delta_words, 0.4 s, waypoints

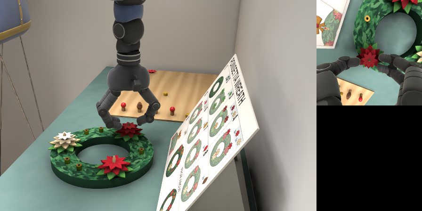R -67 421 835, 0 100 0, -96 0 -29, 43, tips 0 -34 159, 15 32 160, -15 32 160. Base. Camera 476, 1 40 92, 100 -3 0

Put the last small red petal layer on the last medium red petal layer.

R up 22 away 3 open 1t500500500i500500500m500500500 B500500500
